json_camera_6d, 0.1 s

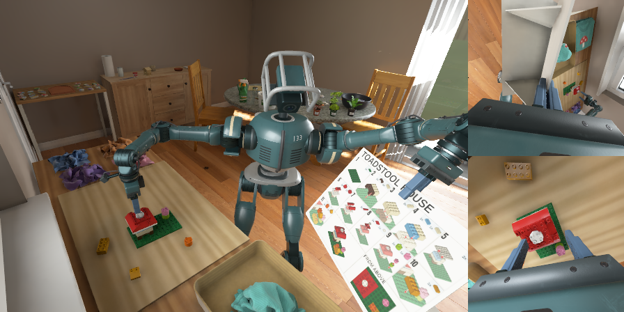R -384 186 1007, -2 86 51, -44 -46 77, 74. L 437 98 655, -52 78 35, -84 -38 -39, 3. Base. Camera 828, 3 -86 -50
{"right": {"position": [-0.384, 0.186, 1.007], "rotation": [-0.898, 0.204, -0.390, -0.440, -0.464, 0.769], "gripper": 0.074}, "left": {"position": [0.437, 0.098, 0.655], "rotation": [0.171, 0.501, -0.848, -0.836, -0.382, -0.394], "gripper": 0.003}, "base": [0.000, 0.000, 0.000]}

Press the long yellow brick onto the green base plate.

{"right": {"position": [-0.433, 0.220, 0.980], "rotation": [-0.940, 0.145, -0.309, -0.339, -0.484, 0.807], "gripper": 0.074}, "left": {"position": [0.438, 0.097, 0.655], "rotation": [0.171, 0.501, -0.848, -0.833, -0.386, -0.396], "gripper": 0.000}, "base": [0.000, 0.000, 0.000]}
